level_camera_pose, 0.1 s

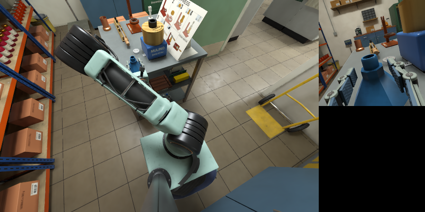R -172 500 598, -35 1 94, 94 0 35, 66. Base. Head -20 62. Camera 1367, 0 88 47, 100 0 0
R457625400465501594594500535066 B500500500 E500500

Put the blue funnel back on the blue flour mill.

R456625403 E500499
